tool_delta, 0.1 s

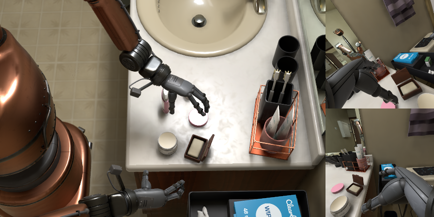R -20 1171 390, 29 60 74, 94 -2 -34, 81, tips 13 -10 103, 20 89 104, 6 90 105, -8 34 55. L 49 1169 586, 27 87 -43, -90 38 20, 81, tips 13 10 103, 18 -85 105, 3 -90 105, -10 -90 102. Camera 1312, -2 89 45, 100 2 0

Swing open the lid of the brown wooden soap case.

done
